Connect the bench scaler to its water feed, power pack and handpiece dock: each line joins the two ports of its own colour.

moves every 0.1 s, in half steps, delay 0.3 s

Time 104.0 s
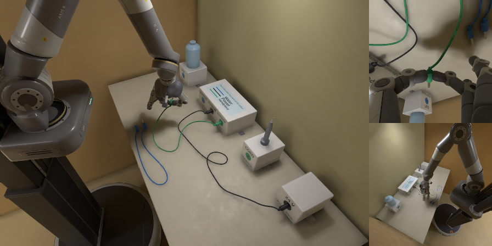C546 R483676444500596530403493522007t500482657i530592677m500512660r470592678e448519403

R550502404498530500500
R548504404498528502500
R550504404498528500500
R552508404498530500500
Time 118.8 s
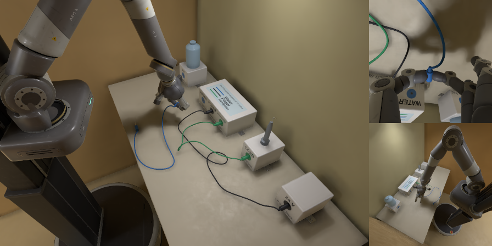C546 R487686458512596525428491569006t500482657i530595676m500512660r470595676e450528419

R538512518500526500500
R534508515500516500500
R527504511500508500500
R517500508t500518488i500498501m500472481r500499501
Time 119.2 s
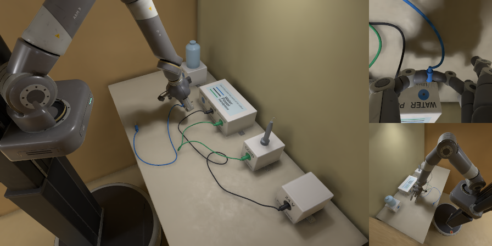C546 R496691463518596520451491587006t500482657i530595676m500512660r470595676e446534433

R509498505500500498500t500515490i500494502m500477485r500494502
R504500500t500512493i500493503m500481489r500492503
Rt500509494i500496501m500485492r500496502
Ri500501500r500501500
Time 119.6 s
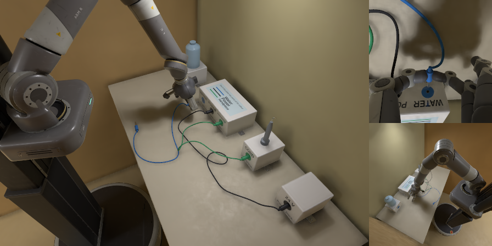C546 R502692465519597518457491590006t500482657i530594676m500512660r470595676e444539439

Ri500504499r500504499
R504500502
R513502505500500502500i500503499r500503499
R517502506
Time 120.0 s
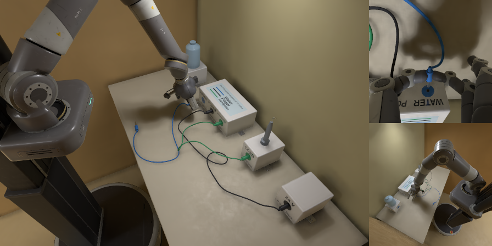C546 R503692465519596518457492590007t500482657i530590678m500512660r470590678e444539439

R517500506498500502500
R515498506
R515500506
R515502506
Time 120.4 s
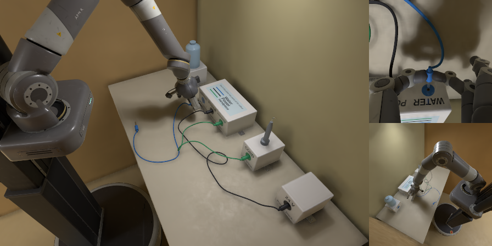C546 R505692466518597518458491590007t500482657i530593677m500512660r470593677e444540441

R515500506i500501499m500486492r500501499
R511498505
R508498503
R508500503
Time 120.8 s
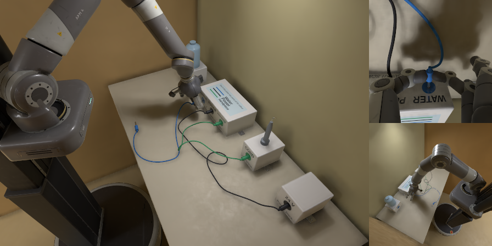C546 R509693468518597517458492590007t500482657i530594677m500512660r470593677e443543443

R513500505t500512493m500483490r500501500
R519500508t500514492m500479488
R525500511t500516490m500476485
R525500511t500518489m500473482
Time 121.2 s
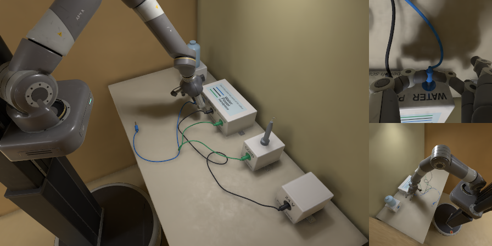C546 R510692468518597517457492590007t500482657i530594676m500512660r470594676e443544444

R528496513t500519487m500471479
R528496513t500520487m500469476
hold
R515498504
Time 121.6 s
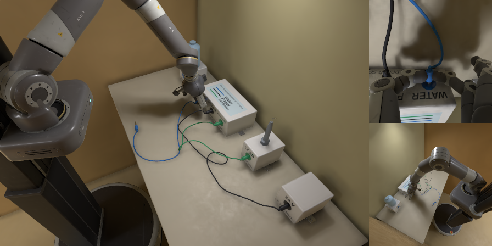C546 R512693469517597517457492590006t500482657i530594676m500512660r470595676e444546445

hold
R510498503
hold
R513498505
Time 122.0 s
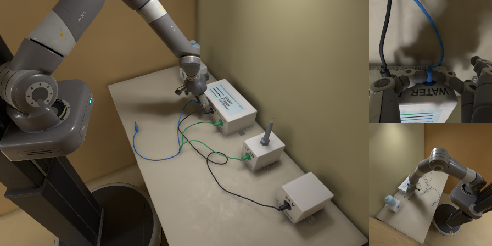C546 R515693471518597517458492590006t500482657i530594676m500512660r470595676e444547446

R515498506
hold
R511498505
R506498501
R500498500
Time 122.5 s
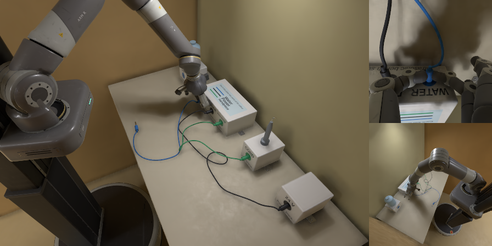C546 R515693471517597517457492590006t500482657i530594676m500512660r470595676e444548446

R496498496
R494498497
R496498496
hold
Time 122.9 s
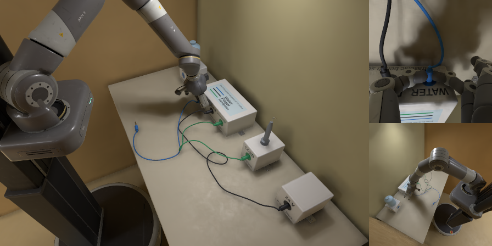C546 R515693471518597517458492590006t500482657i530594676m500512660r470595676e444547446

hold
R498498498t500512493m500479487
R500498498t500502499m500496498
Rt500499500m500501500
Rt500497500m500502500
Rt500496500m500503500
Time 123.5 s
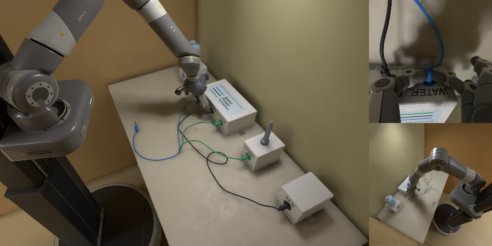C546 R515693471518597517458492590006t500482657i530594676m500512660r470595676e444547446

Rt500494500i500506497m500507500r500505497
Rt500494500i500516492m500509499r500517491
Rt500497500i500517491m500507499r500520489
R498500500i500516490m500503500r500519488
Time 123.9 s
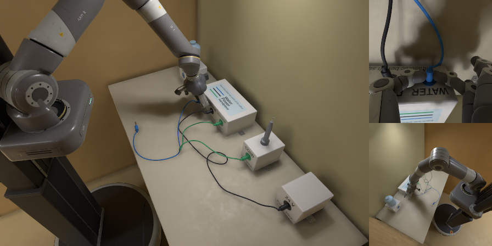C546 R514692470518597517458492590013t500479658i530595676m500515660r470595676e444547446

Ri500514489r500512491
R496494496i500512491
R491488493i500508493r500505496
R481480490r500505496
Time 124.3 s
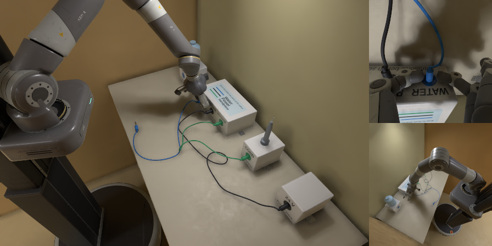C546 R514692470518597517458492590024t500475657i530612667m500523660r470615665e444547446

R470472485500498500500i500501499r500505496
R462470482500490500500i500503497
R457470478500480500500i500503497
R453474477500472500500i500505496
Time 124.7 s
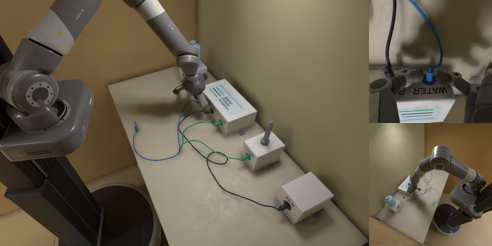C546 R511689469518597518457492590024t500475658i530620661m500523660r470622659e441541443

R451478477502468500500
R449482477502466500500i500505496e510460445
R449484475500464500500i500504497
R447488475500464500500i500501498
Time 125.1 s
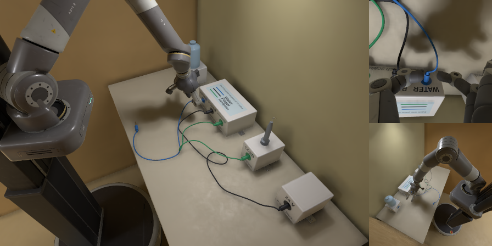C546 R503684465516597520445492583024t500475658i530620661m500523660r470624657e440534437

R445490478502466500500
R447492477502466500500i500501499
R449492475500466500500i500505496
R445494476500466500500i500505496
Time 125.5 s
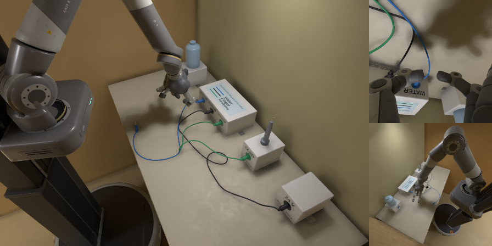C546 R489680459510596525423492563024t500475658i530623659m500523660r470625657e442524423

R445494476502466500500i500502498
R447496475502466500500
R447498475500464500500i500501499
R445498476500464500500
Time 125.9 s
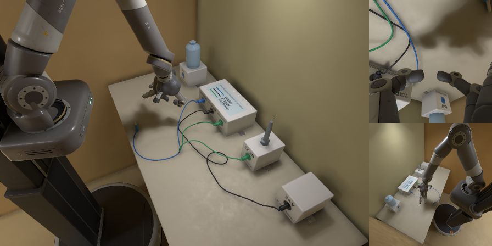C546 R479678455505596527410492544024t500475658i530625657m500523660r470625657e441521417

R445498476502466500500
R447502473502466500500
R447502475500466500500
R447504477500466500500e504496481
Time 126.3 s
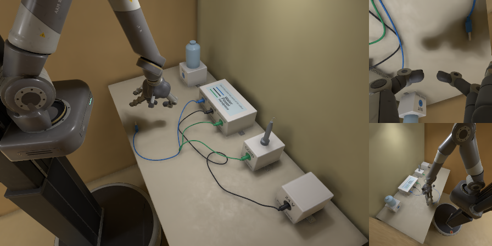C546 R465677449497596528401493514024t500475658i530623658m500523660r470625657e441517409

R445506478500466500500
R451508475502466500500
R460510480502464500500
R468512485500470500500
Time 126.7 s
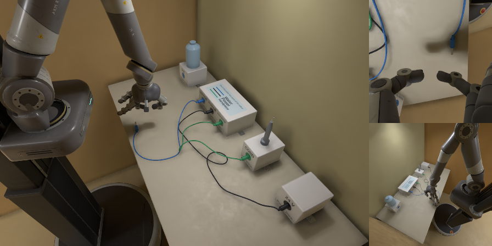C546 R455677444492596528401494491024t500475658i530623658m500523660r470625657e442516406

R479510490500476500500
R489506495500486500500
R496502498500494500500
hold
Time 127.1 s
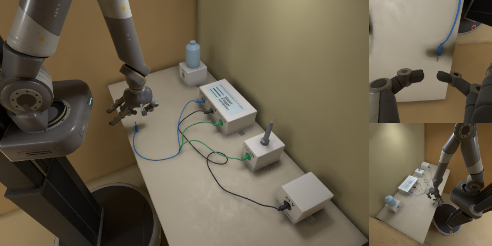C546 R446679440485596526406495466024t500475658i530623658m500523660r470625657e444517404

hold
R496516496500504500500
R491530495500506500500e555530470
R485534492500506502500e552534480
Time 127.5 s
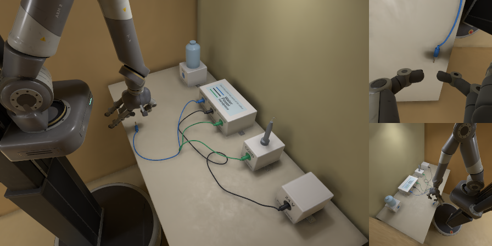C546 R444680439484596525409495459024t500475658i530623658m500523660r470625657e445517405

R483530492500504502500e517524528
R488526497500504500500e491516563
R494524501500504498500e489516564
R496524496500504498500e495520551
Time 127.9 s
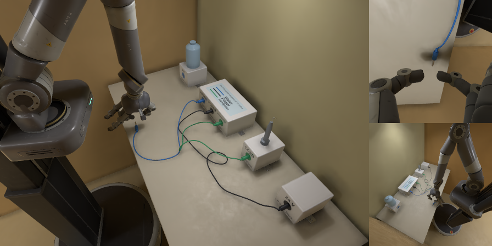C546 R442686438484595525407494463024t500475658i530623658m500523660r470625657e453522401

R495526494500504500500
R491530495500504500500
R490536497500506500500
R494538497500506498500
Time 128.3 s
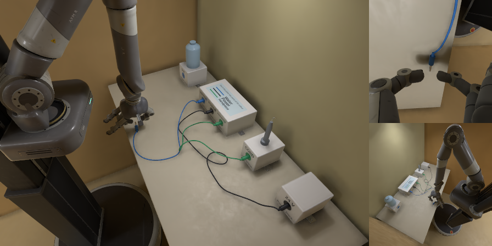C546 R440691437485595526406494465024t500475658i530623658m500523660r470625657e452527414

R498534496
R500526498
R500518500
R500512500
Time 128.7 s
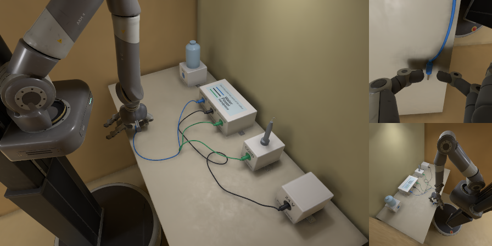C546 R438699436486595526405495469024t500475658i530623658m500523660r470625657e454534423

R500504500
hold
Rt500500502
hold
